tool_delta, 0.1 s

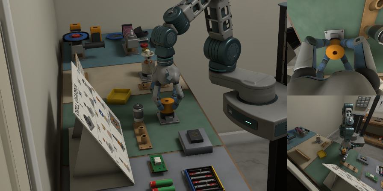R 42 773 1621, 0 100 0, -77 0 64, 49, tips 0 -34 157, 34 0 157, 0 35 157, -34 0 157. Base. Camera 838, -2 41 91, 100 6 0

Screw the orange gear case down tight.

R499501500500500554485t500510497i484500494m500483493r517500493 B500500500
